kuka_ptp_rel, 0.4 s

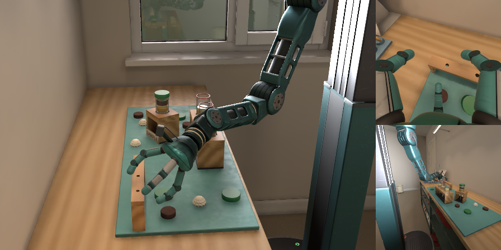R joints -38 24 73 41 -25 94, 595 394 125, 75 27 -61, 0 -91 -41, 105, tips 0 -63 153, 52 30 153, -51 30 152. Torso joints 743. Base. Camera 599 1333 703, -10 -91 -40, -99 11 0

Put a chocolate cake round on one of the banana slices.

PTP_REL {A1 0.28, A2 3.72, A3 0.10, A4 -7.49, A5 -9.63, A6 14.62}
GRIP(73.4)
SET_thumb({thumb_x 0.0, thumb_y 10.8, thumb_z 0.0})
SET_index({index_x -12.1, index_y -7.0, index_z -4.5})
SET_middle({middle_x 12.4, middle_y -7.5, middle_z -6.5})
